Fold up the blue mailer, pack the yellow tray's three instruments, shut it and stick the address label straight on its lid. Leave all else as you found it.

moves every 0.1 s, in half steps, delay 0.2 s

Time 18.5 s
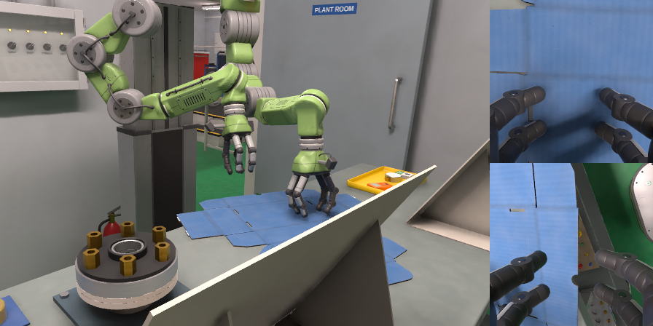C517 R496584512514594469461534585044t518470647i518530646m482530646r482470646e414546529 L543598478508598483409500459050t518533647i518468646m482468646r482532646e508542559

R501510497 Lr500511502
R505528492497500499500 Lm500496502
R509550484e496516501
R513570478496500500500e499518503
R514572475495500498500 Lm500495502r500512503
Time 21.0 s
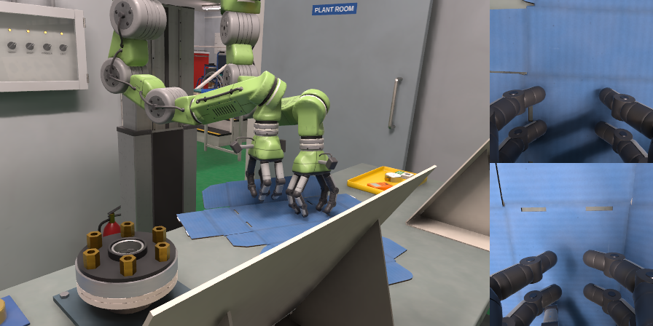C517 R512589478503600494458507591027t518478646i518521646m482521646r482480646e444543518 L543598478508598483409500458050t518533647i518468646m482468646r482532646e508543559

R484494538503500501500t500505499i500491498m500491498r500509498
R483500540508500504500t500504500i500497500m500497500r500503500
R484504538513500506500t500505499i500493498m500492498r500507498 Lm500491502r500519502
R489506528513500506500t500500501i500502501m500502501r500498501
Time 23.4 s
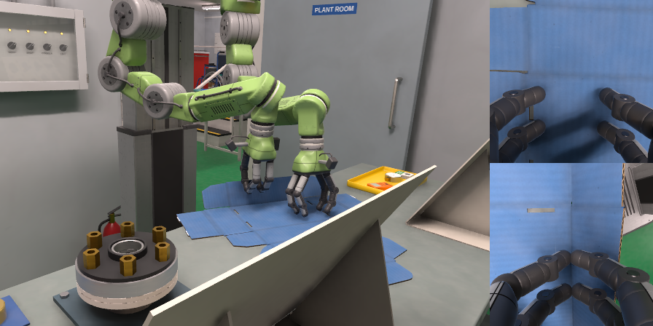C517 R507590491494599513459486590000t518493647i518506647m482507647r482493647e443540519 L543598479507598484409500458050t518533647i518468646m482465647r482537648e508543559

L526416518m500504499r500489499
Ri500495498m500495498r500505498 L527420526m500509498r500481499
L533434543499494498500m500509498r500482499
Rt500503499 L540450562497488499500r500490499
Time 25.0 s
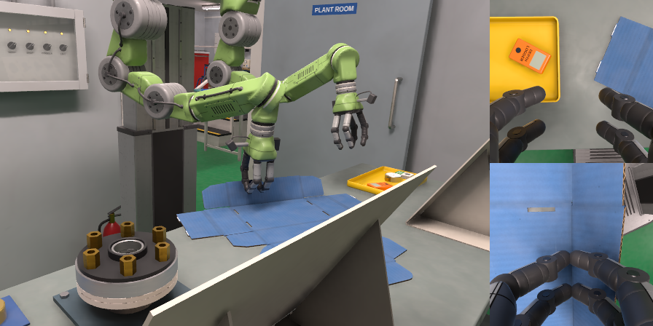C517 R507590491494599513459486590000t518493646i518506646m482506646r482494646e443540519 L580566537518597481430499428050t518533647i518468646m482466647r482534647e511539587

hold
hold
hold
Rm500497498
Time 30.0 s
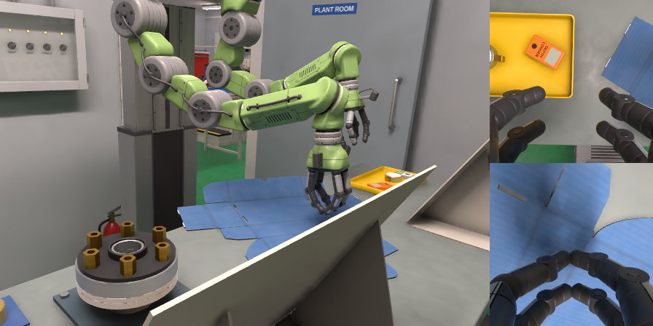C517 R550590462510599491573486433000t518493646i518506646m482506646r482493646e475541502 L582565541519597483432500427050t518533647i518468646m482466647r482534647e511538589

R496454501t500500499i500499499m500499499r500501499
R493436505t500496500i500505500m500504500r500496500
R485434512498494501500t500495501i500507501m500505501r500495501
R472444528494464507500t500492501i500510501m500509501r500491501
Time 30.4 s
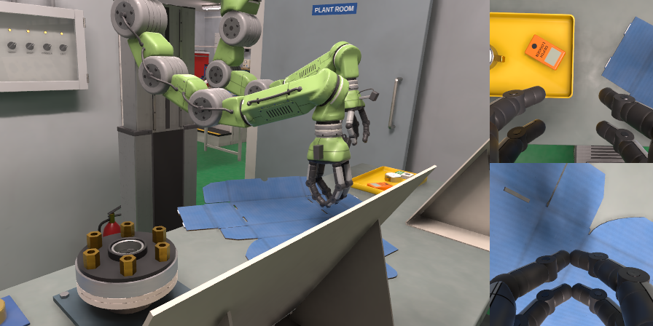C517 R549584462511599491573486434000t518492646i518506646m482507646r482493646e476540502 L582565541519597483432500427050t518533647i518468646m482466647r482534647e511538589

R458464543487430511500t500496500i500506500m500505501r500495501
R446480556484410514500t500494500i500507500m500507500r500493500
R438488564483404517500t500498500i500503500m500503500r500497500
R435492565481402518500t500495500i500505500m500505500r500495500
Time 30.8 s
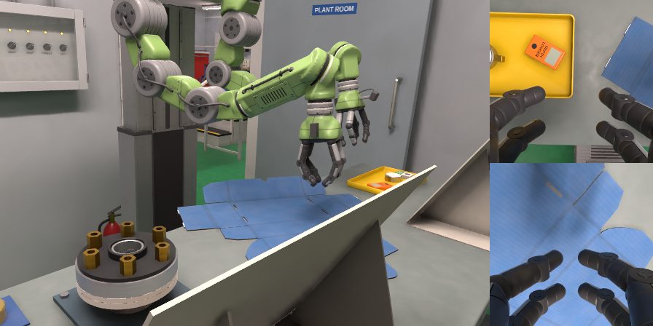C517 R544574468510599487591486461014t518485647i518515647m482514647r482486647e473539506 L582565541519597483432500427050t518533647i518468646m482466647r482534647e511538589

R433496566481402518500t500498500i500503500 L497498497
R433498566484404519500t500496500i500504500m500505500r500495500 L487502483500504500500
R435502565484404521500t500498500i500502500m500503500r500497500 L474508465502508499500
R436508564483404523500t500495500i500504500m500505500r500495500 L459512443503514501500
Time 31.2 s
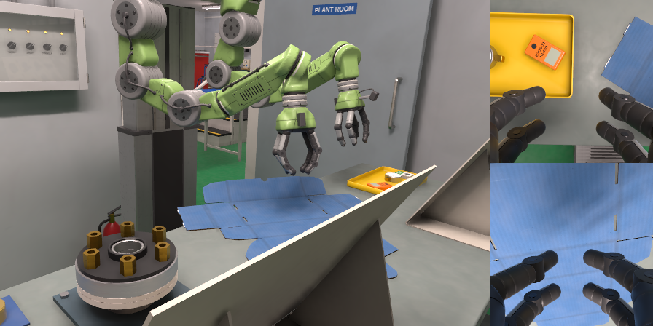C517 R530572481511598481595495530024t518480647i518520647m482519647r482481647e460543516 L582565541519597482432500427050t518533647i518468646m482466647r482534647e511538589

R435512565482404526500t500498500i500502500m500502500r500498500 L449514427503518503500
R435516565481406529500t500495500i500505500m500505500r500495500 L444516418503520503500
R435518565481404529500t500498500i500503500m500502500r500498500 L443516415503520503500
R435520565483406528500t500495500i500506500m500505500r500495500 L443518415503520503500
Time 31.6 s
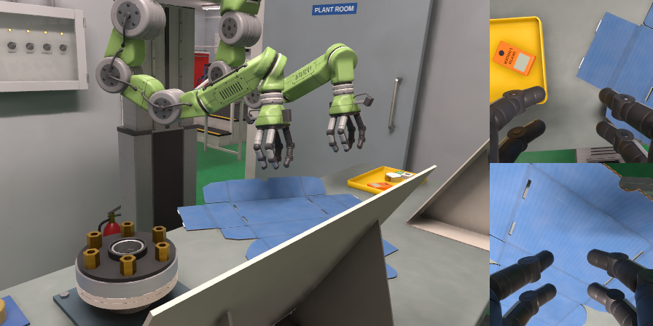C517 R518574494511596475555515582031t518476647i518523647m482524647r482476647e444544524 L574568528515597483425500434050t518533647i518468646m482466647r482534647e510538585

R436518564483408528500t500498500i500502500m500502500r500498500 L443516415503520501500
R444516555486420525500t500496500i500504500m500504500r500496500 L443516415503520501500
R456514542488438519500 L443516415503520503500
R475508524493466511500 L443518415503520503500
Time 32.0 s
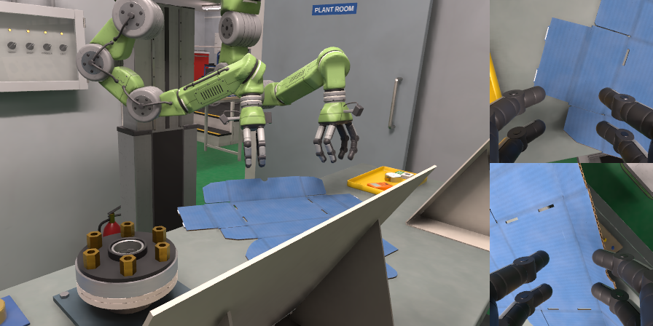C517 R505577507511594469490532594040t518472647i518528647m482528647r482472647e427544529 L562572510512598484416501446050t518533647i518468646m482466647r482534647e510538577

L443518415501520504500
R499500503501498502500 L447520420501520504500
L453524430501518504500
L464536449501514502500
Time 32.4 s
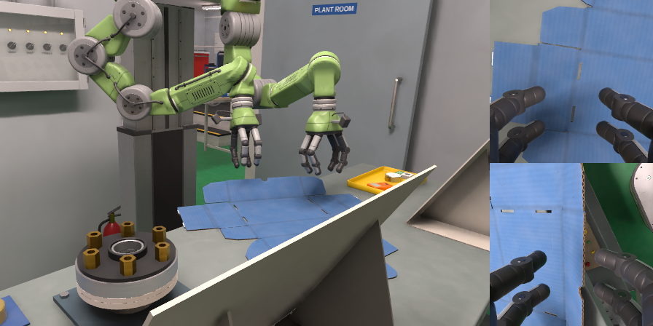C517 R501579511512594467468535588045t518469647i518530647m482530647r482470647e420543529 L551576492507599487409501458050t518533647i518468646m482466647r482534647e510537567

L475548467
L488562485
L496570495
R499500503 L501562502
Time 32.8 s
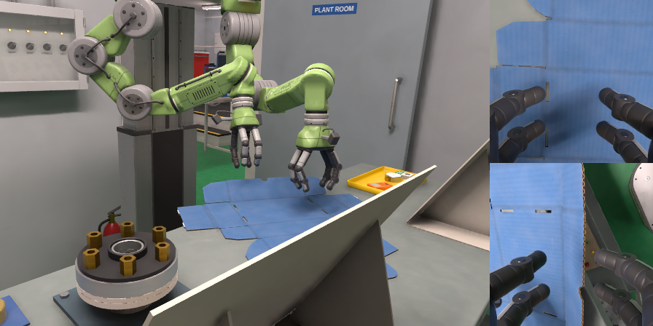C517 R501579511511594468468534588045t518469647i518530647m482530647r482470647e420543529 L544585482505599488406500466050t518533647i518468646m482466647r482534647e509537559

L501546502
L501534504
L499532503
L499532503
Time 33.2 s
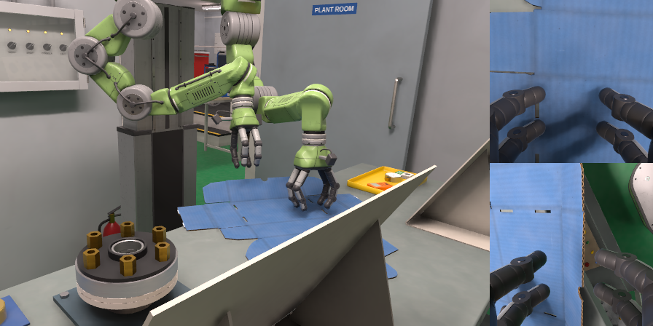C517 R501579511511594468468534588045t518469647i518530647m482530647r482470647e420543529 L544597482505599487406500466050t518533647i518468646m482466647r482534647e509542560

L499534503500502500500
L500536504m500501501
Lm500502502r500500502
hold
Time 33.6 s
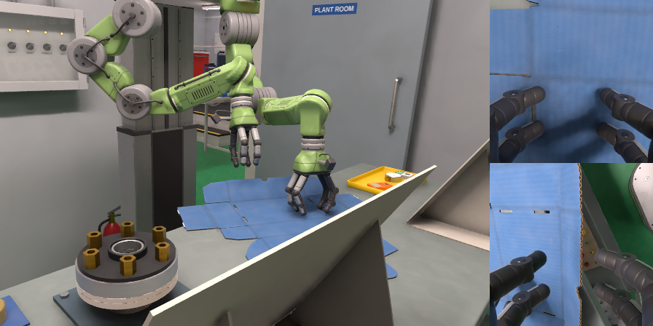C517 R500578512512594468468534588045t518469647i518530647m482530647r482470647e420543529 L544599482505599486406500466050t518533647i518468646m482466645r482533645e509543559

hold
Lm500503502r500500503
hold
R505500496 Lm500503503
R506502493
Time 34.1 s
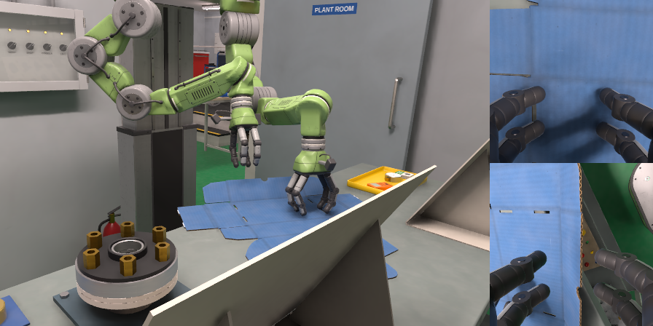C517 R500579512511594468468534588045t518469647i518530647m482530647r482470647e420543529 L544599482505599487406500466050t518533647i518468646m482466646r482533645e509542559

R506502493 Lr500501503
Lm500503502
Lm500503502
hold
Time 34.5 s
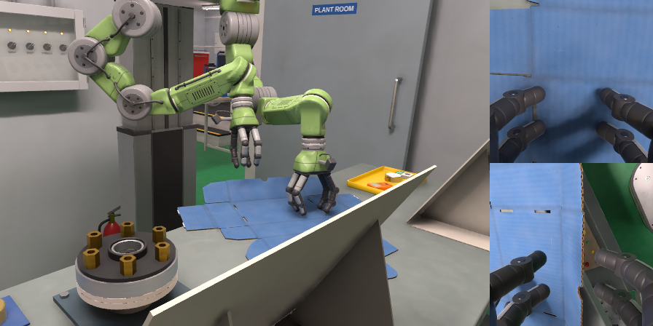C517 R501579511511594468468534588045t518469647i518530647m482530647r482470647e421543529 L544598482505599487406500466050t518533647i518468646m482466647r482533646e509542559

R505502496
R505516492
R505534485
R509546478 Lm500504501
R509548473
R512540468
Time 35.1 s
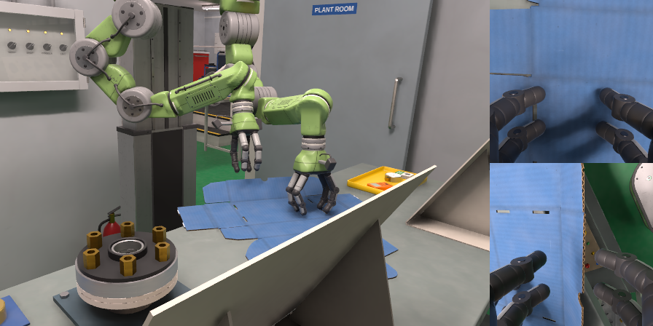C517 R501583510511594468468534588045t518469647i518530647m482530647r482470647e421545529 L544598482505599487406500466050t518533647i518468646m482466647r482533647e509542559

R515530465
R516512464504500500500e515500499
R515496465510500503500t500502500i500498500m500499500r500501500e523490498
R515486460517500506500t500504499i500494499m500494499r500506499
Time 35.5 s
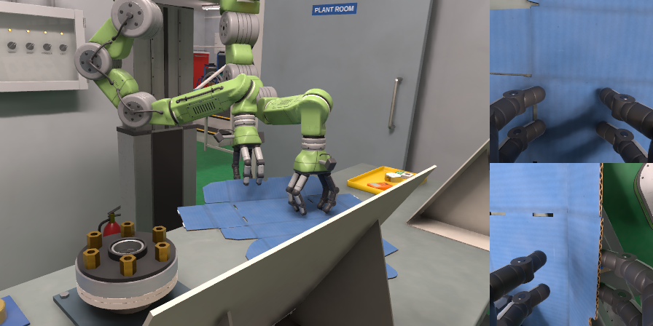C517 R503591504511594468468534588045t518469647i518530647m482530647r482470647e422549529 L544598482505599487406500466050t518533647i518468646m482466647r482533647e509542559

R518486457522500507500t500508498i500488497m500488497r500512497
R520490450524500508500t500512497i500481495m500481495r500518495
R521494447524500508500t500510497i500483495m500483495r500515495
R521502447519500506500t500507497i500485495m500486495r500511496 Lm500504501
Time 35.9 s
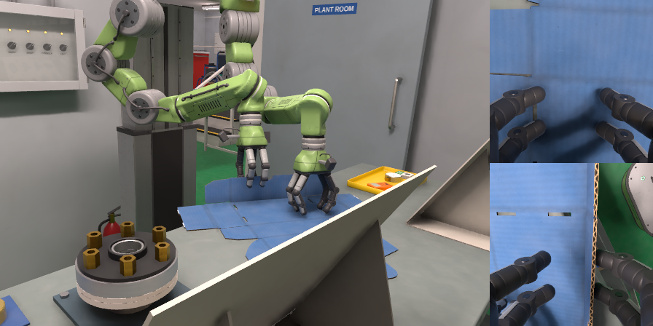C517 R506588497507598480467521592033t518476645i518525646m482524646r482478645e428546528 L544598482505599487406500466050t518533647i518468646m482467647r482533647e509541559

R518510451512500504500t500494503i500507503m500508503r500490504
R514518458508500504500i500512505m500513505
R512520468i500513504m500514505
R506516481i500508502m500508502 Lr500501502
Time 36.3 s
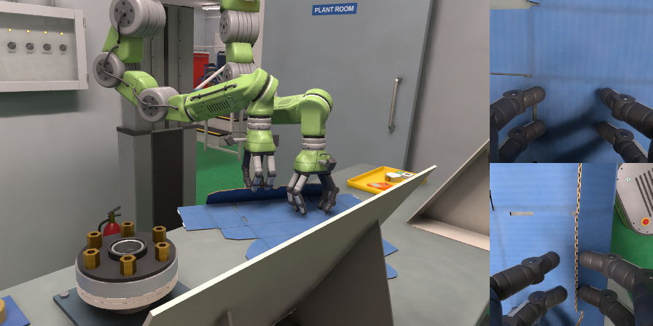C517 R509589487503600493466508594023t518480645i518518645m482518644r482484644e438543523 L544598482505599487406500466050t518533647i518468646m482467647r482533647e509541559

Rm500504501
Ri500501501
Ri500498500m500499500
Ri500497500m500498500
Ri500496499m500496499
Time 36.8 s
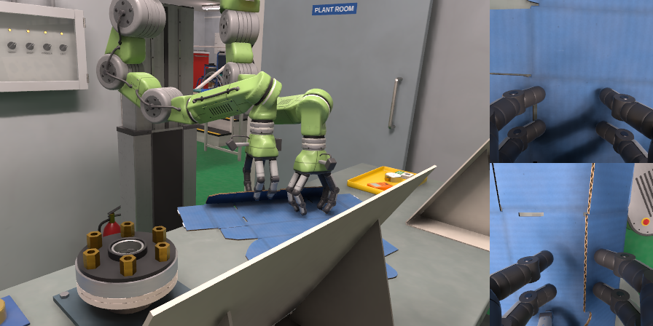C517 R510590484502600494466507594038t518476647i518530648m482529648r482477646e441543521 L544598482505599487406500466050t518533647i518468646m482467647r482533647e509541559

Ri500495499m500496499
Ri500494499m500495499 Lm500505500
R501506497t500502500i500497499m500498499r500501500
R499502509t500504499i500492498m500493498r500505499
R495498521t500507498i500489497m500489497r500508498
R490496529t500506498i500490498m500490498r500508498
R490496531503500501500t500504499i500492499m500492499r500506499 Lm500505501
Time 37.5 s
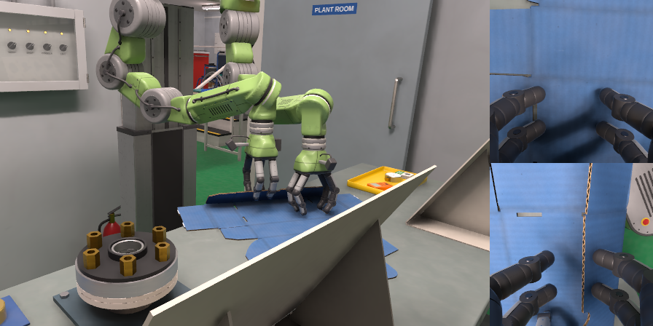C517 R510590485502600494466507594034t518478647i518527647m482527647r482478646e440543521 L544598482504599487406500466050t518533647i518468646m482467646r482533646e509541559

R491500527505500502500t500503500i500494499m500494499r500504499
R494506524508500504500t500503500i500495499m500496499r500504499
R494508519508500504500t500503499i500496499m500496499
R494508517508500504500t500503500i500496500m500496500r500503500
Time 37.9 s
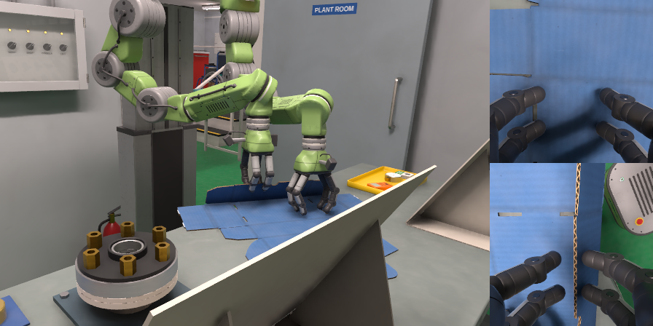C517 R507589492502600495466505594017t518484645i518517645m482517645r482486644e437543523 L544598482504599487406500466050t518533647i518468646m482467646r482533646e510541559

R497506514507500502500t500503499i500495499m500495499r500504499
R499504509507500502500t500504500i500494499m500495499r500505499
R500504504505500502500t500505499i500493498m500493498r500506498
R501502502505500502500t500505499i500493498m500493498r500507498
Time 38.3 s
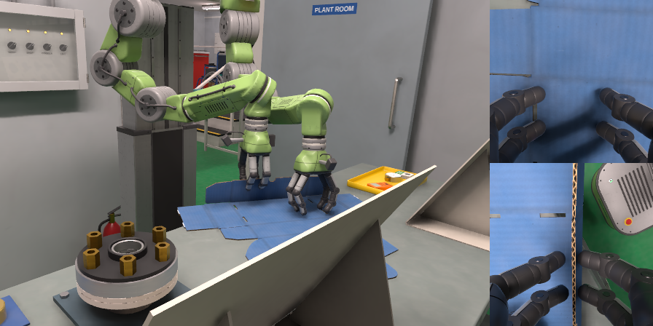C517 R506590496500600500466500594010t518488645i518513644m482513644r482490644e436543524 L544598482504599487406500466050t518533647i518468646m482467646r482533646e509541559

R501502502505500502500t500506498i500492497m500492497r500508498
R502502499505500502500t500506498i500491497m500491497r500509497
Ri500489496m500490496r500510496
R501502497t500506498i500488495m500488495r500511495
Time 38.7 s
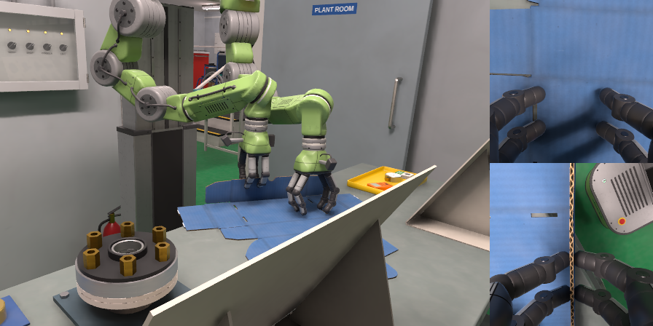C517 R505590498499600504466496594000t518493644i518509644m482509643r482494643e437543524 L544598482504599487406500466050t518533647i518468646m482467646r482533646e509541559

Rt500506497i500487494m500487494r500512494
Rt500507496i500486493m500486493r500514493 L500536504
Rt500508496i500485493m500485493r500515493 L505520507
Rt500509496i500484492m500484492r500516492 L510498509
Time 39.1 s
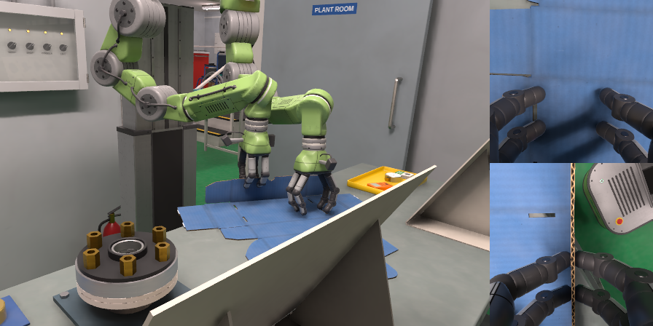C517 R505590498498600505466495594000t518494644i518509644m482508644r482494643e437542524 L544598482504599487406500466050t518533647i518468646m482467646r482533646e509541559

Rt500509495i500483491m500483491r500517491 L519466510m500504501
R500502500t500510495i500481491m500482491r500518491 L526432514m500500501r500498500
Rt500511494i500481490m500480490r500519490 L529416519m500497500r500498499
Ri500480489m500479489r500520489 L528424530499498498500m500496499r500499498
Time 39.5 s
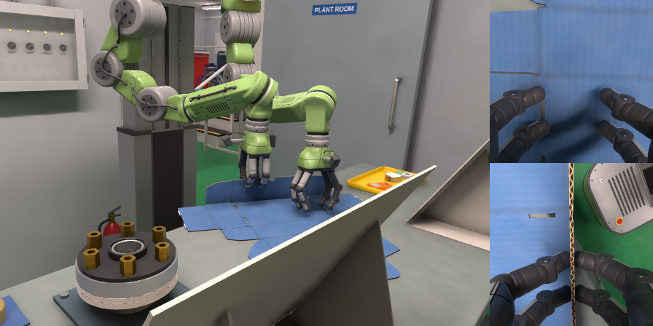C517 R506590497498600505466495594000t518495643i518508644m482508643r482495643e437542524 L547594482504599487406500466050t518533647i518468646m482471647r482535648e510541560

Rt500512493i500479488m500478488r500521488 L535440547497490499500
Rt500513492i500478487m500477487r500522487 L541456564497484499500
Rt500514492i500477486m500476486r500523486 L548466584497478497500
Ri500476486m500475486r500524486 L554470599497476497500
